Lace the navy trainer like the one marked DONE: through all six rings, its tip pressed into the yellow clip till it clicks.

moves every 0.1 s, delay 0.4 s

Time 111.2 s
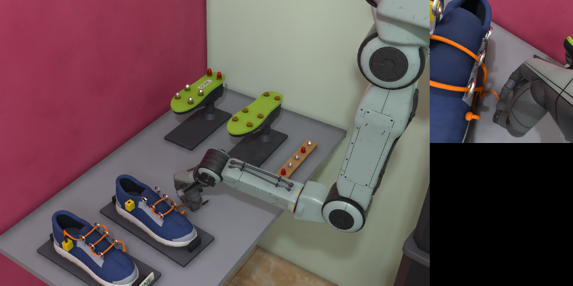C536 R478769547501600500449500586000t522545628i525567630m508553583r486550573e574710485

hold
hold
hold
hold
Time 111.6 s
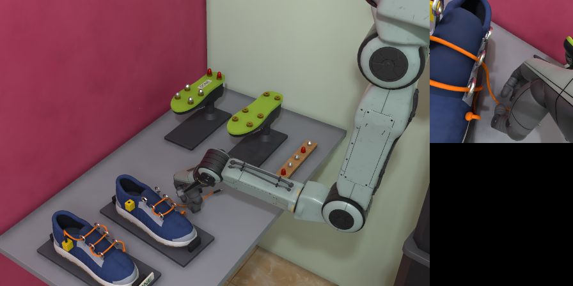C536 R478769547501600500449500586007t522538629i524575631m508553589r486549579e574710485

hold
hold
hold
hold
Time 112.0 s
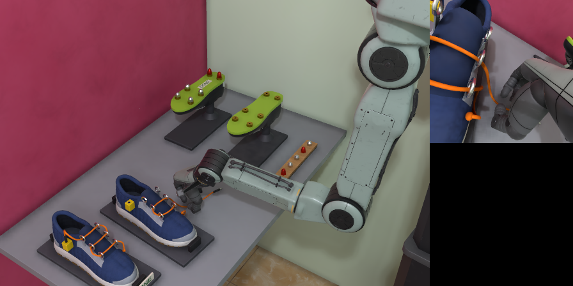C536 R478769547501600500449500586007t522538629i524574631m508553590r486549579e574710485

hold
hold
hold
hold
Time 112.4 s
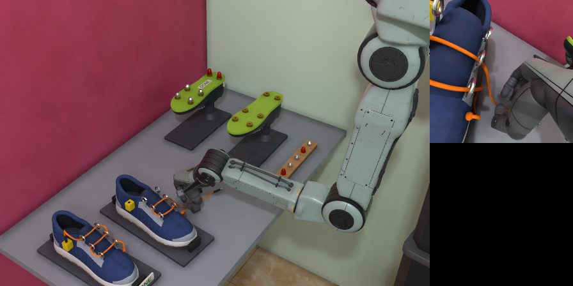C536 R478769547501600500449500586007t522538629i524574631m508553590r486549579e574710485

hold
hold
hold
hold
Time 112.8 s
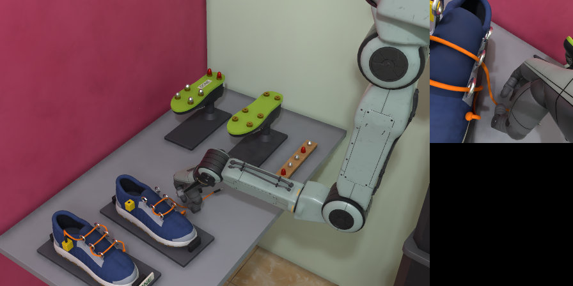C536 R478769547501600500449500586007t522538629i524574631m508553590r486549579e574710485

hold
hold
hold
hold
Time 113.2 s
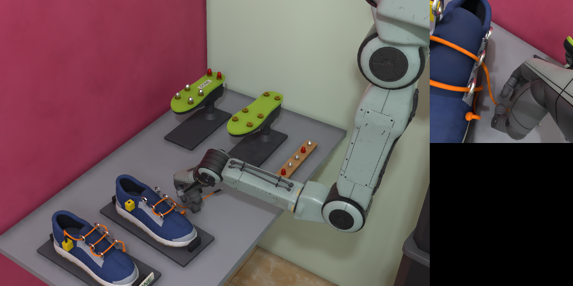C536 R478769547501600500449500586007t522538629i524574631m508553590r486549579e574710485

hold
hold
hold
hold
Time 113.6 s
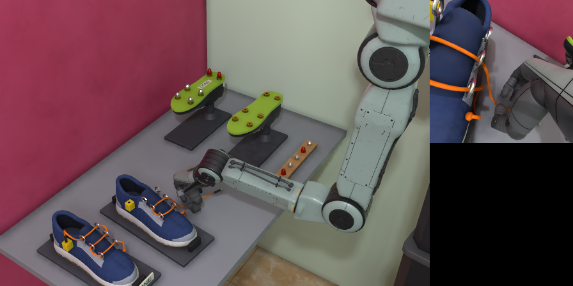C536 R478769547501600500449500586007t522538629i524574631m508553590r486549579e574710485

hold
hold
hold
hold
